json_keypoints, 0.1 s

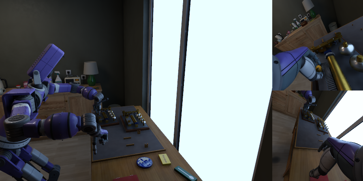R 471 -430 205, 0 0 -100, 54 84 0, 47, tips 15 4 124, 15 89 126, 7 43 74, -10 40 66. L 497 340 84, 3 -1 -100, 27 -96 2, 25, tips 16 -27 124, 24 -67 125, 7 -66 125, -10 -40 66. Base. Camera 453 -1262 748, 25 93 -27, 97 -26 0
{"right": {"points": [470.5, -429.8, 325.4, 452.7, -458.6, 205.5, 489.1, -402.0, 205.4], "thumb": [15.0, 4.0, 124.3], "index": [15.1, 89.3, 125.6], "middle": [6.5, 43.3, 74.1], "ring": [-9.9, 40.2, 65.7]}, "left": {"points": [493.0, 342.2, 204.1, 502.8, 319.0, 84.7, 490.8, 361.9, 83.7], "thumb": [15.6, -26.6, 124.2], "index": [24.1, -66.7, 125.0], "middle": [6.5, -65.7, 125.3], "ring": [-9.7, -40.2, 65.9]}, "base": [0.0, 0.0, 0.000]}

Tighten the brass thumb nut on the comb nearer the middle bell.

{"right": {"points": [470.4, -430.1, 325.4, 452.6, -458.8, 205.4, 489.0, -402.2, 205.4], "thumb": [14.9, 4.6, 124.2], "index": [15.2, 89.5, 125.6], "middle": [6.6, 43.3, 74.2], "ring": [-9.9, 40.2, 65.8]}, "left": {"points": [492.9, 340.8, 204.2, 503.8, 322.0, 84.6, 487.9, 356.7, 83.8], "thumb": [14.6, -30.6, 124.2], "index": [24.1, -62.7, 125.0], "middle": [6.5, -60.7, 125.3], "ring": [-9.8, -40.2, 66.0]}}
